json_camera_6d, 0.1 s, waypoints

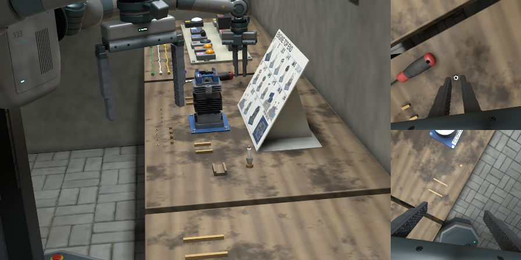R -94 -46 1203, 6 93 36, -91 20 -36, 128. L 175 -220 2462, 5 93 36, 97 4 -24, 20. Base. Camera 734, -6 -93 -36
{"right": {"position": [-0.094, -0.046, 1.203], "rotation": [0.411, 0.310, -0.857, -0.910, 0.199, -0.365], "gripper": 0.128}, "left": {"position": [0.175, -0.220, 2.462], "rotation": [0.240, -0.358, 0.902, 0.969, 0.039, -0.243], "gripper": 0.020}, "base": [0.000, 0.000, 0.000]}

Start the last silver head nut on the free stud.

{"right": {"position": [-0.095, -0.046, 1.203], "rotation": [0.419, 0.308, -0.854, -0.906, 0.201, -0.373], "gripper": 0.128}, "left": {"position": [0.176, -0.217, 2.463], "rotation": [0.235, -0.361, 0.903, 0.970, 0.035, -0.239], "gripper": 0.020}, "base": [-0.001, 0.000, 0.000]}
